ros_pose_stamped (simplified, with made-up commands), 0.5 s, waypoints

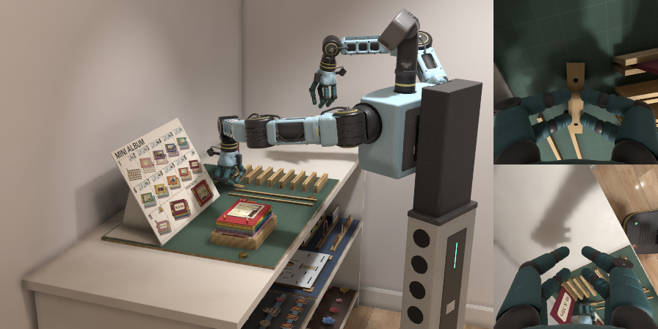R 557 -212 1077, 20 -3 -98, -97 15 -20, 16, tips 19 -16 131, 19 16 131, -19 16 131, -19 -16 131. L 604 214 837, 0 -1 -100, 24 -97 1, 9, tips 19 13 109, 19 -13 109, -19 -12 109, -19 13 109. Base. Camera -1079 1707 1669, 69 -65 -32, -68 -73 0
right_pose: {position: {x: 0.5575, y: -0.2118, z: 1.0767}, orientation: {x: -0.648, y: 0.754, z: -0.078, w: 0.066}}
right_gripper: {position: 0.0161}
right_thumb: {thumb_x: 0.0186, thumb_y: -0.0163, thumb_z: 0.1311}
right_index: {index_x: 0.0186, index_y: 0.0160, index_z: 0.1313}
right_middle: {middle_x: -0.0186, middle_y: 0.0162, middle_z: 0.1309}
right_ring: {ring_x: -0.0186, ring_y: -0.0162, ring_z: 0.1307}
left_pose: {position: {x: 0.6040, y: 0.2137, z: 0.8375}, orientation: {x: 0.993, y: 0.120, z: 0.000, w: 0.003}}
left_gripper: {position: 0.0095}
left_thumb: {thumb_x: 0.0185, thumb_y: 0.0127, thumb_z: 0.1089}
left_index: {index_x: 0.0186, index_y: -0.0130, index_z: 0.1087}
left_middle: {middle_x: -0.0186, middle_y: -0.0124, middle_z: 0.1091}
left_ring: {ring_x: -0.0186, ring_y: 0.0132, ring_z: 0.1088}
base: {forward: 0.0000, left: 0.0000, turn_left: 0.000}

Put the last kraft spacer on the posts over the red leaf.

right_pose: {position: {x: 0.5570, y: -0.2109, z: 1.0770}, orientation: {x: -0.648, y: 0.754, z: -0.078, w: 0.066}}
right_gripper: {position: 0.0157}
right_index: {index_x: 0.0186, index_y: 0.0157, index_z: 0.1312}
right_middle: {middle_x: -0.0186, middle_y: 0.0163, middle_z: 0.1308}
right_ring: {ring_x: -0.0186, ring_y: -0.0163, ring_z: 0.1307}
left_pose: {position: {x: 0.4715, y: 0.2824, z: 0.9507}, orientation: {x: 0.993, y: -0.074, z: -0.007, w: 0.086}}
left_gripper: {position: 0.0000}
left_thumb: {thumb_x: 0.0185, thumb_y: 0.0098, thumb_z: 0.1074}
left_index: {index_x: 0.0186, index_y: -0.0094, index_z: 0.1063}
left_middle: {middle_x: -0.0186, middle_y: -0.0077, middle_z: 0.1064}
left_ring: {ring_x: -0.0186, ring_y: 0.0094, ring_z: 0.1063}
base: {forward: 0.0000, left: 0.0000, turn_left: 0.001}
